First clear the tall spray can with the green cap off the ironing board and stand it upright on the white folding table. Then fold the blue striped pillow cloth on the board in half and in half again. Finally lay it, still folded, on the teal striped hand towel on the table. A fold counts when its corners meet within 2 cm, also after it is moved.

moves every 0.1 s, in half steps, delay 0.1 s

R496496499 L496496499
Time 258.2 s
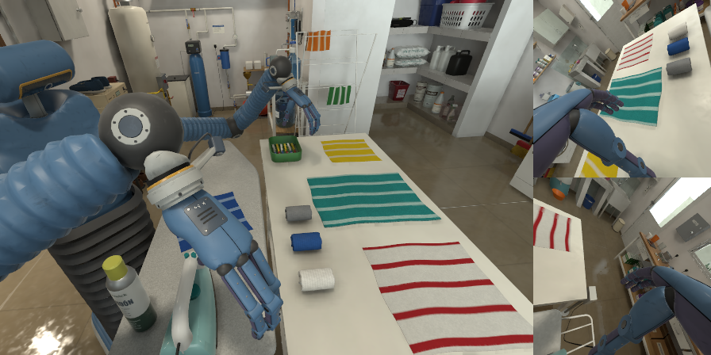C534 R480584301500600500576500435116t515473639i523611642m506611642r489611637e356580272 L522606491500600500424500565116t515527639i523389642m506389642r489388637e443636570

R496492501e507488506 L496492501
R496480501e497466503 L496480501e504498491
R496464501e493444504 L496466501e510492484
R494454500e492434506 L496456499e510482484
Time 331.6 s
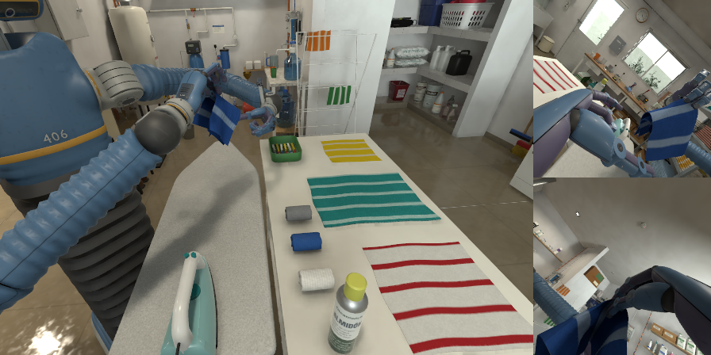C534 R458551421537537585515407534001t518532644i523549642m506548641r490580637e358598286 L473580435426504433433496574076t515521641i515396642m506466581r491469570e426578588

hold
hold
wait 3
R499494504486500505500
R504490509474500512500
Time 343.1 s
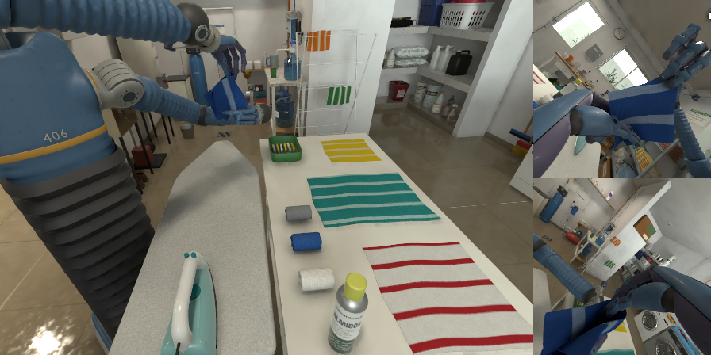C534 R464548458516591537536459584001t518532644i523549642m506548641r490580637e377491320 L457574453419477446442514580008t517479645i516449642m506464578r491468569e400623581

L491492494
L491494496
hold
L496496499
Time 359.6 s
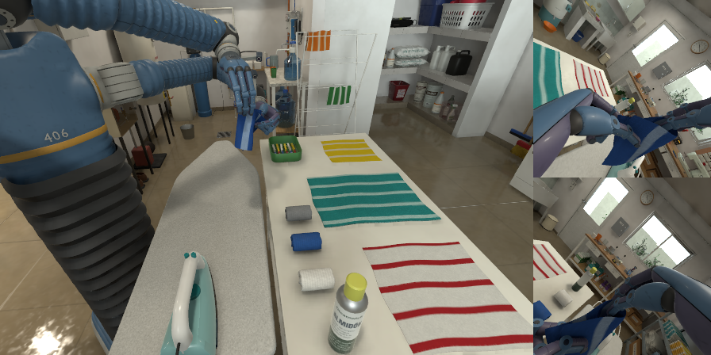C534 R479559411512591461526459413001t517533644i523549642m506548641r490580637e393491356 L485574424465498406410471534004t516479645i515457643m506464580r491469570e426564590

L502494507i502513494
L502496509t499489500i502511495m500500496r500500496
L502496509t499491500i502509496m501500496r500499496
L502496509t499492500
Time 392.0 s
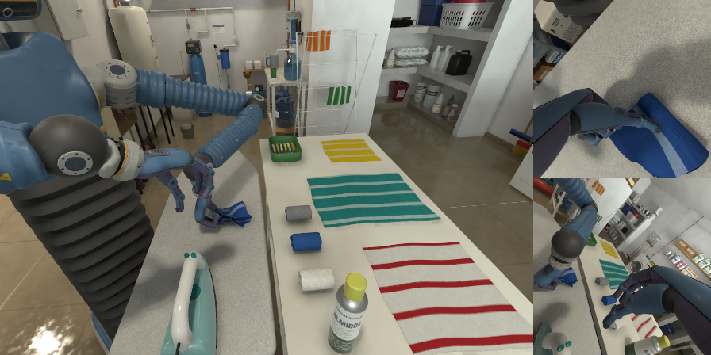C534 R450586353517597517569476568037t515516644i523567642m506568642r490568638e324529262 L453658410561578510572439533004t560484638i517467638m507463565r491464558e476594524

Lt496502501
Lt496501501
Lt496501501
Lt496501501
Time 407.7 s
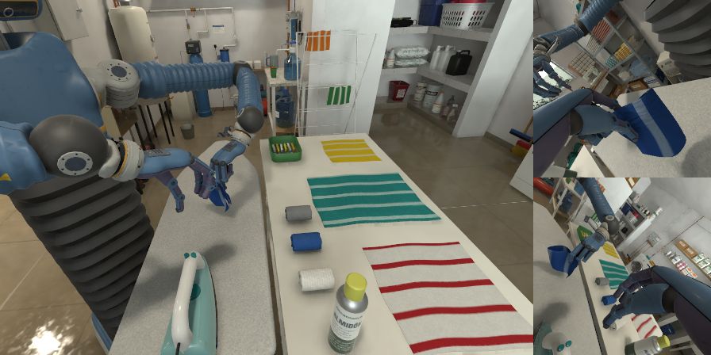C534 R450586353517597517569476568037t515516644i523567642m506568642r490568638e323529261 L454623415485597479556526579000t517470644i523449641m507462565r491464558e459566562

hold
hold
hold
hold
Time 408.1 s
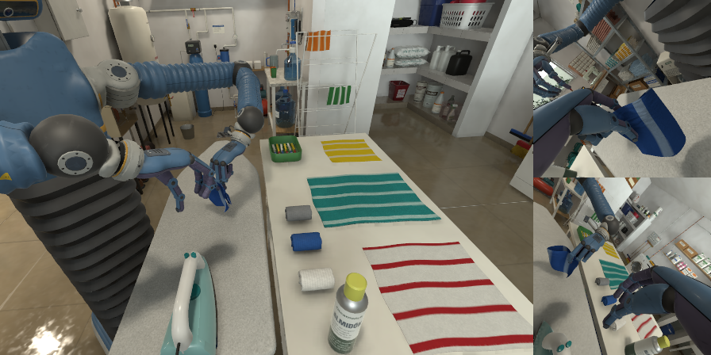C534 R450586353517597517569476568037t515516644i523567642m506568642r490568638e323529261 L454623415485597479556526579000t517470644i523449641m507462565r491464558e459566562

hold
L504498501509510490500
L512500501515520481500
L517502498520522478500
L516502500520522476500e530524454
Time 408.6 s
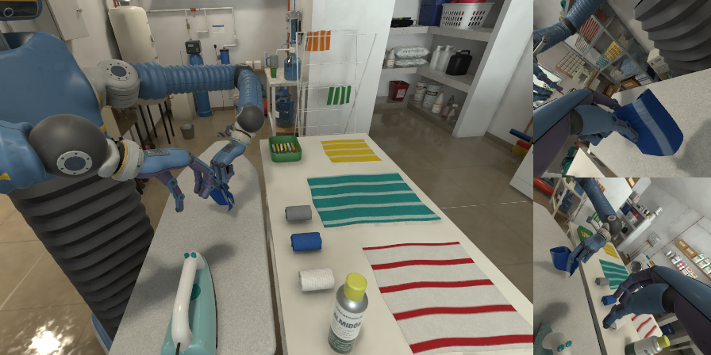C534 R450586353517597517569476568037t515516644i523567642m506568642r490568638e323529261 L457624416493599489566513574000t517470644i523449641m507462565r491464558e463570557

L514502501520524476500e531520452
L514502501520524476500
L512506501520524476500
L510504500520522476500
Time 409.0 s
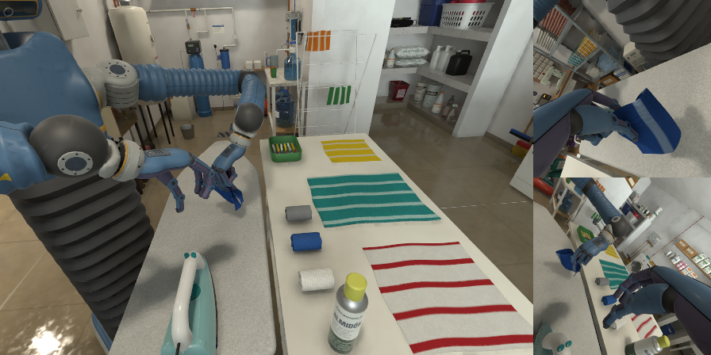C534 R450586353517597517569476568037t515516644i523567642m506568642r490568638e323529261 L462626417510599503578490562000t517470644i523449641m507462565r491464558e469574548

L508506500520522478500
L506508500520524478500
L502512500519522474500
L498516500516520471500
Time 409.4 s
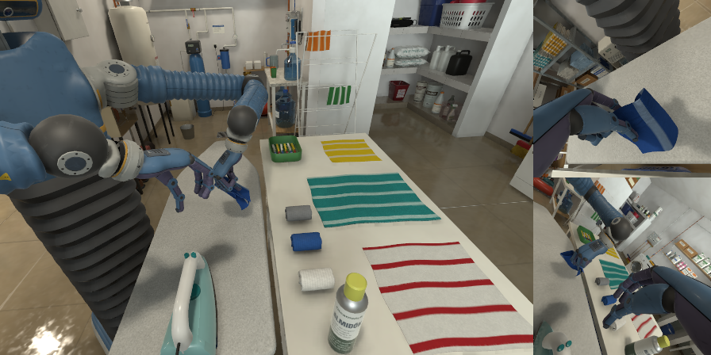C534 R450586353517597517569476568037t515516644i523567642m506568642r490568638e323529261 L465628418528595514584469545000t517470644i523449641m507462565r491464558e474578538

L494522500514518470500
L489526501512518468500
L484528500512518468500
L480528499512518468500
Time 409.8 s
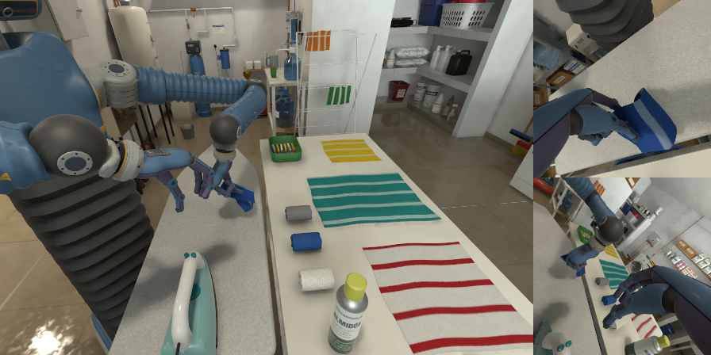C534 R450585353517597517569476568037t515516644i523567642m506568642r490568638e323529261 L465633418547586517580450532000t517470644i523449641m507462565r491464558e476581533

L474532496512516468500
L468536496512512468500
L462536495509506471500e510534451
L458534494506502475500
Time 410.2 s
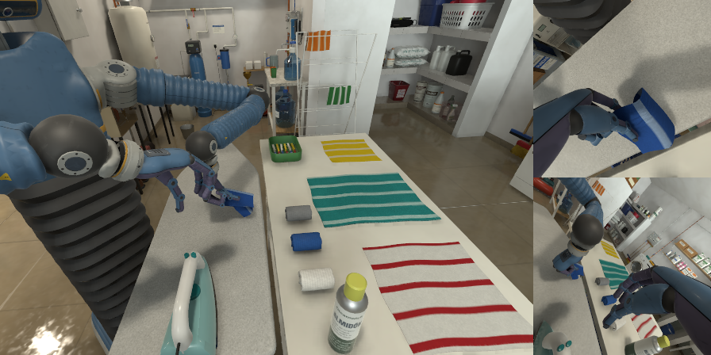C534 R450586353517597517569476568037t515516644i523567642m506568642r490568638e323529262 L460641417569570519568429518000t517470644i523449640m507462565r491464558e479589522

L462528495505502481500
L470520497503500486500
L484508498502500492500
hold
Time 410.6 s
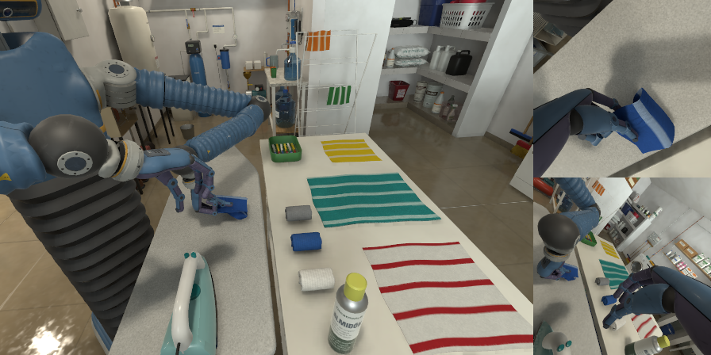C534 R450585353517597517569476568037t515516644i523567642m506568642r490568638e324529262 L455645416576562520559421516000t517470644i523449640m507462565r491464558e479594515

L496496499
hold
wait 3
L506484500499512506500
L515472500495526511500
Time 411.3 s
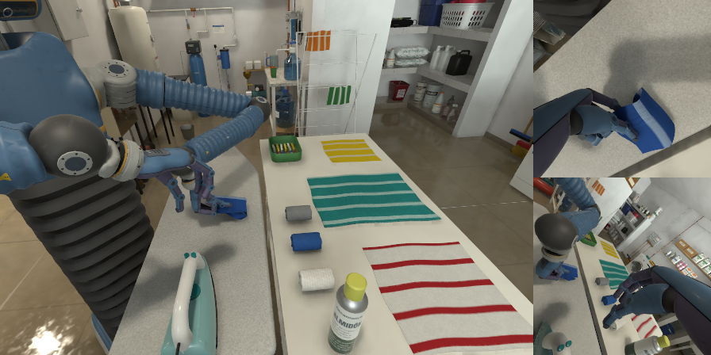C534 R450586353517597517569476568037t515516644i523567642m506568642r490568638e324529262 L455645416576562519560422515000t517470644i523449640m507462565r491464558e479593516

L518466500493532513500
L518468502493532513500
L520468501494534515500
L520470501492534515500
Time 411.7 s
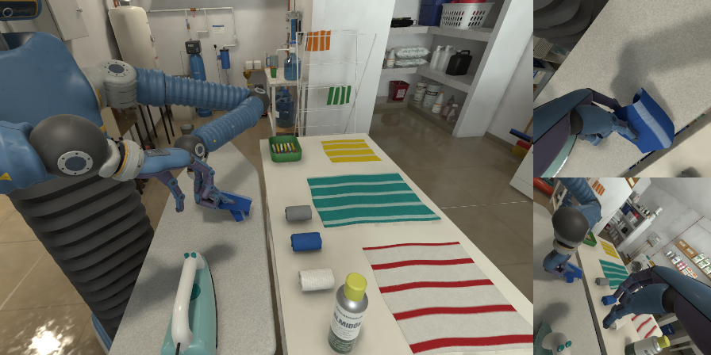C534 R450585353517597517569476568037t515516644i523567642m506568642r490568638e323529262 L459639415572570499570428504000t517470644i523449640m507462565r491464558e478585528

L518476502489534510500
L513484505484532506500
L510488509480532505500
L510490509479530503500
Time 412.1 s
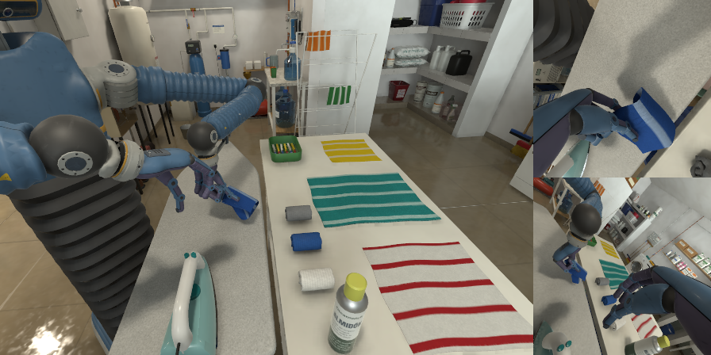C534 R450586353517597517569476568037t515516644i523567642m506568642r490568638e323529262 L462636415565573479574433494000t517470644i523449640m507462565r491464558e474579537

L512492509479530503500
L511496507479532503500
L509498506479532503500
L505502505477530502500
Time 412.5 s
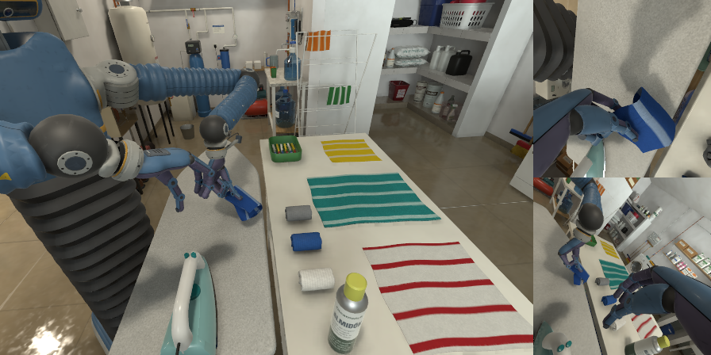C534 R450585353517597517569476568037t515516644i523567642m506568642r490568638e323529261 L464635415554569451573433487000t517470644i523449640m507462565r491464558e465570555

L500508502474524504500
L495516497472520503500
L482530489468512504500
L469540482468506504500
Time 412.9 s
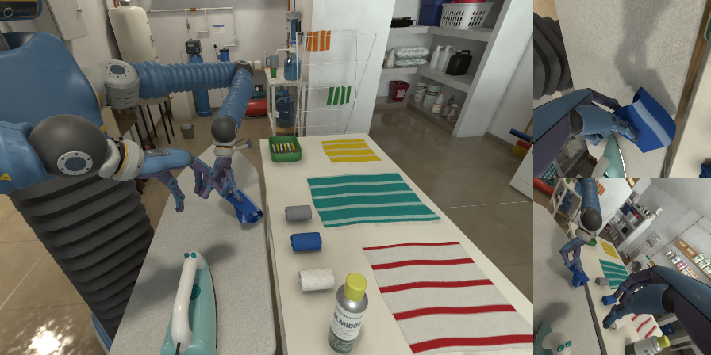C534 R450585353517597517569476568037t515516644i523567642m506568642r490568638e323529261 L464637414543560433573433486000t517470644i523449640m507462565r491464558e460566562

L465540477476502504500
L463534474487500503500
L470526478494498500500
L477516484496498499500
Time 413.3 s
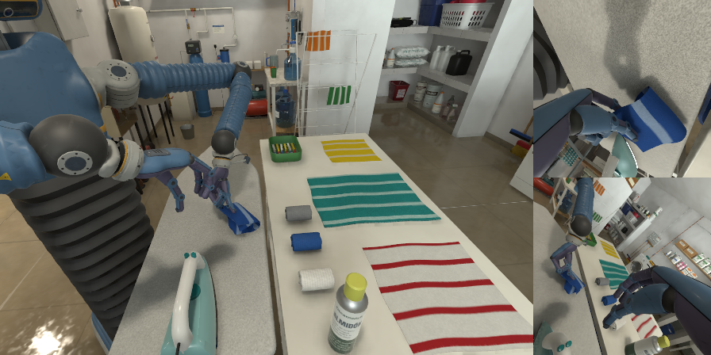C534 R450586353517597517569476568037t515516644i523567642m506568642r490568638e323529261 L457645408541549423574433497000t517470644i523449640m507462565r491464558e459570562

L485506492
L492500498498500500500
hold
hold
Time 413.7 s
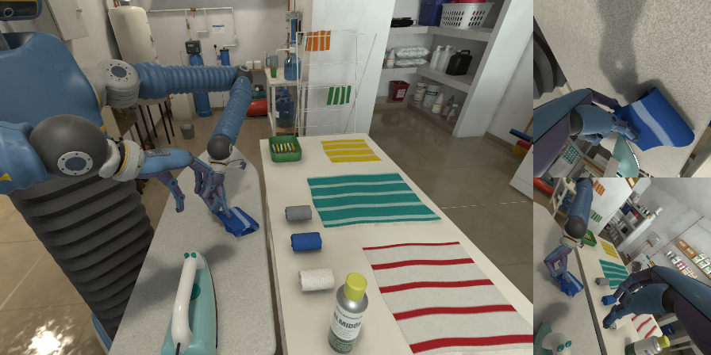C534 R450586353517597517569476568037t515516644i523567642m506568642r490568638e323529261 L456647407541547422574433499000t517470644i523449640m507462565r491464558e460571561

hold
L506476501512498501500
L511454505526496502500
L515438506534496504500
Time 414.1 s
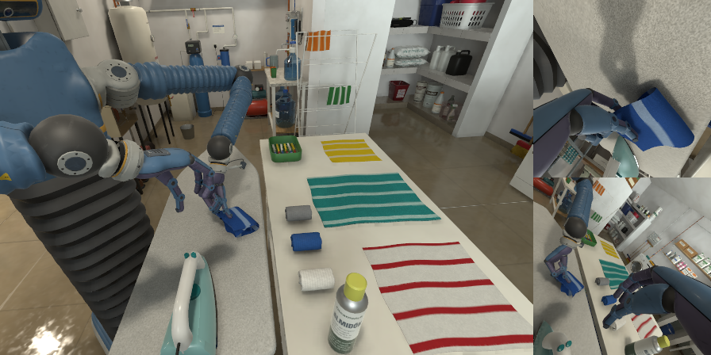C534 R450586353517597517569476568037t515516644i523567642m506568642r490568638e323529261 L457645407542552425574433496000t517470644i523449640m507462565r491464558e461571560

L516434508538496503500
L513434505538496503500e537500451
L507442504538494505500e540506440
L504456501530486512500
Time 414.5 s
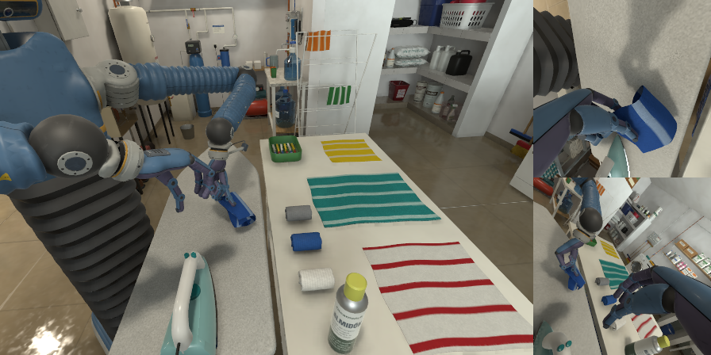C534 R450586353517597517569476568037t515516644i523567642m506568642r490568638e323529261 L460633410541570442577439481000t517470644i523449640m507462565r491464558e468571551

L500472500518476519500
L498480500513470522500
L496482499511468523500
L497484497511468523500
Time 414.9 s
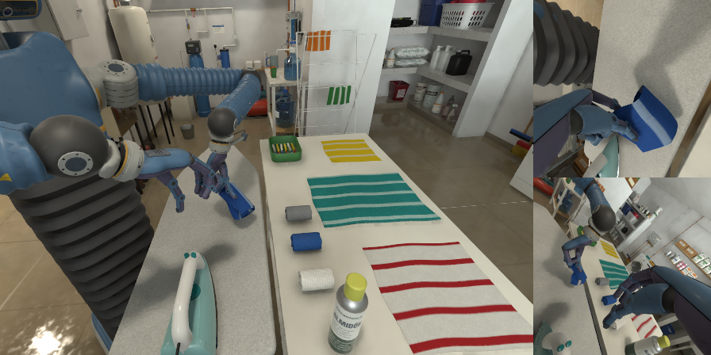C534 R450586353517597517569476568037t515516644i523567642m506568642r490568638e323529261 L460629411539583460587453487000t517470644i523449641m507462565r491464558e471572545

L495484497511470521500
L495486495511470521500
L495486497511470523500
L494488499511470523500
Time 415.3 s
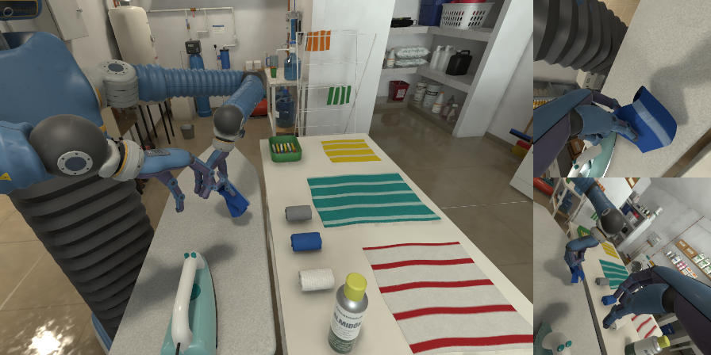C534 R450586353517597517569476568037t515516644i523567642m506568642r490568638e323529261 L459627411532591475595469505000t517470644i523448641m507462565r491464558e473573542

L494488499511470521500
L495490497511470521500
L495490495511470523500
L493492494511470523500
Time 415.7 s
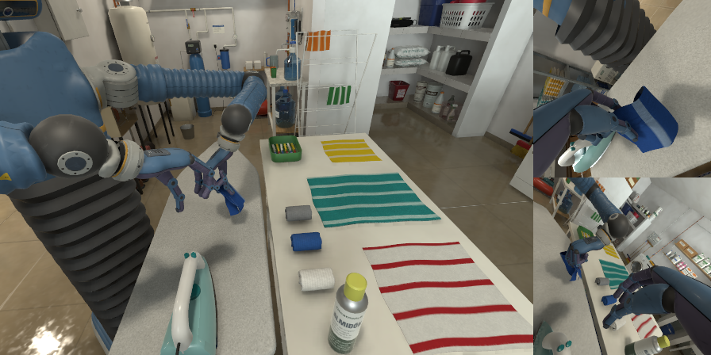C534 R450585353517597517569476568037t515516644i523567642m506568642r490568638e323529261 L458625411520597488595484525000t517470644i523448641m507462565r491464558e474574540

L493492494509470523500e503496497
L493494496509470521500e501500496
L495494497509470521500e500502500
Re504500501 L490496498501470519500
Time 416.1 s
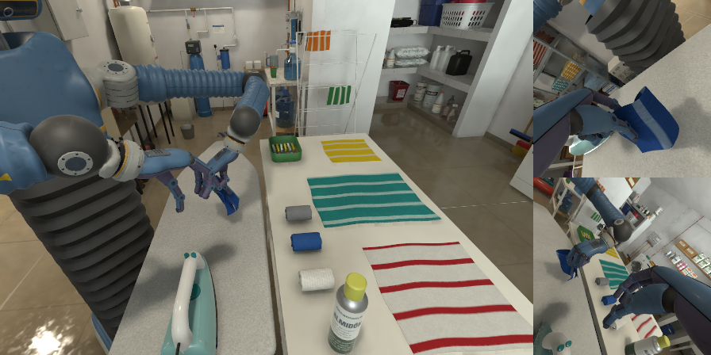C534 R450586353517597517569476568037t515516644i523567642m506568642r490568638e323529261 L457625411507600497590495542000t517469644i523448641m506462565r491464558e474573540

L490496498492468515500
L488496499484466513500
L487500501483466512500
L488502499485466511500
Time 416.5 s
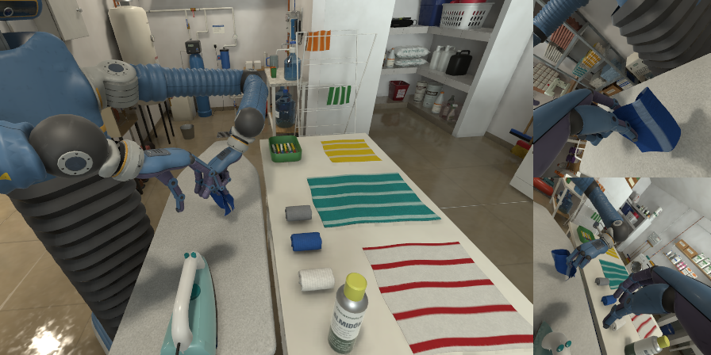C534 R450585353517597517569476568037t515516644i523567642m506568642r490568638e323528262 L455625410495600494578508562000t516469644i523448641m506462565r491464558e470572546

L486500497485464511500
L486500497484464513500
L486504497484466513500
L484504496483466510500
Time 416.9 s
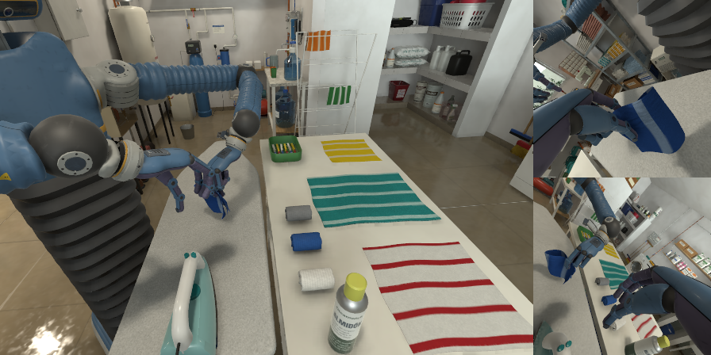C534 R450586353517597517569476568037t515516644i523567642m506568642r490568638e323529262 L453625409490598481558521578000t516469644i523448641m506462565r491464558e464568556

L484504496483466510500t500497500
L482504498484466513500
L483506496484466513500
L483506496485466511500
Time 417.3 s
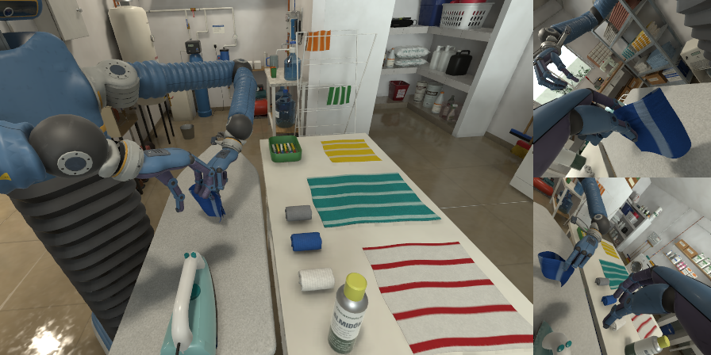C534 R450585353517597517569476568037t515516644i523567642m506568642r490568638e323529262 L450627408489594467535534587000t516470644i523449641m506462565r491464558e459564563

L484504496485466509500
L486502497488474507500
L488500497490482506500
L490502498495484505500
